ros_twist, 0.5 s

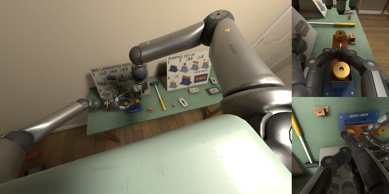R 480 -87 1028, 0 1 -100, 6 100 1, 0, tips 0 25 136, 23 9 155, 0 32 156, -23 9 155. L 484 -3 953, -6 -95 -31, -100 8 -4, 0, tips 0 7 144, 23 -78 145, 0 -6 146, -23 -78 145. Base. Head -16 58. Camera 121 -18 1599, 50 -15 -85, -28 -96 0

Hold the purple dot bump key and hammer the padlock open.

right_twist: {linear: {x: -0.001, y: -0.038, z: 0.004}, angular: {x: 0.00, y: 0.00, z: 0.00}}
right_gripper: {position: 0.000}
right_thumb: {thumb_x: 0.000, thumb_y: -0.001, thumb_z: 0.000}
right_index: {index_x: 0.000, index_y: 0.000, index_z: 0.000}
right_middle: {middle_x: 0.000, middle_y: 0.001, middle_z: 0.002}
right_ring: {ring_x: 0.000, ring_y: 0.000, ring_z: 0.000}
left_twist: {linear: {x: 0.000, y: 0.000, z: 0.001}, angular: {x: 0.00, y: 0.00, z: 0.00}}
left_gripper: {position: 0.000}
left_thumb: {thumb_x: 0.000, thumb_y: 0.000, thumb_z: 0.000}
left_index: {index_x: 0.000, index_y: 0.000, index_z: 0.000}
left_middle: {middle_x: 0.000, middle_y: 0.000, middle_z: 0.000}
left_ring: {ring_x: 0.000, ring_y: 0.000, ring_z: 0.000}
cmd_vel: {linear: {x: 0.000, y: 0.000}, angular: {z: 0.000}}
head: {pan: 0.00, tilt: 0.00}
